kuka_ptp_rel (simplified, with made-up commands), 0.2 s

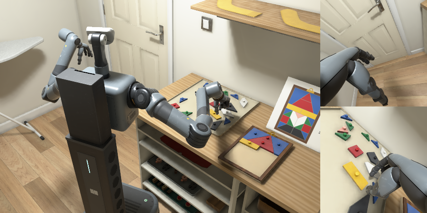R joints -32 70 21 128 48 -62 42, 447 -473 67, -1 0 -100, 96 -29 -1, 14, tips 17 25 124, 25 67 125, 6 44 75, -13 40 67. L joints 8 49 31 131 58 -108 16, 450 426 228, 0 0 -100, -100 0 0, 96, tips 17 13 122, 29 -106 123, 6 -107 125, -18 -107 121. Torso joints 575. Base. Camera -999 -796 1105, 74 36 -57, 42 -91 -3

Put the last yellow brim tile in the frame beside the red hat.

R: PTP_REL {A1 6.74, A2 3.31, A3 -9.60, A4 0.14, A5 -6.61, A6 -2.91, A7 13.09}
R: GRIP(14.6)
L: PTP_REL {A1 0.04, A2 0.02, A3 0.12, A4 0.06, A5 0.10, A6 -0.11, A7 0.03}
